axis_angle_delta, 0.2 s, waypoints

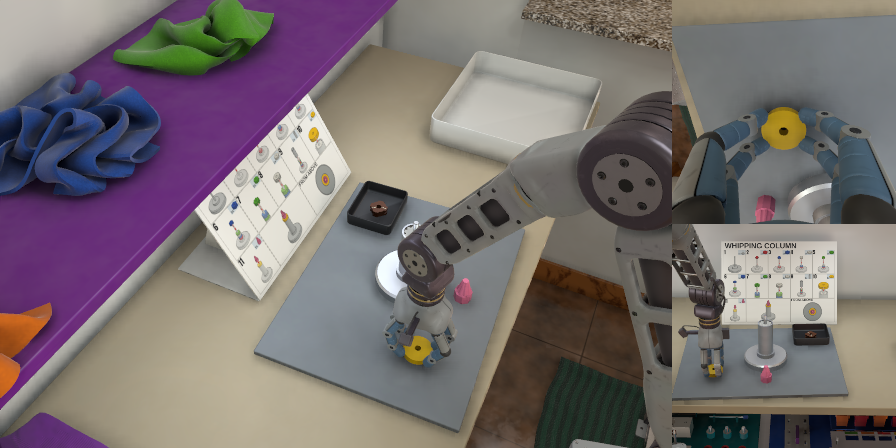R 658 -236 873, 0 0 -100, 97 -23 0, 32, tips 19 -24 146, 18 24 146, -18 24 146, -18 -25 146. Base. Camera 669 422 1821, 14 -69 -71, -98 -19 -1

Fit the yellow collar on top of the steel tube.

position: 0.2 -0.8 2.8; gripper: 1.7; thumb: 0.0 1.1 -0.4; index: 0.0 -1.7 -0.5; middle: 0.0 -1.5 -0.4; ring: 0.0 1.6 -0.6
base: 0.0 0.0 0.0
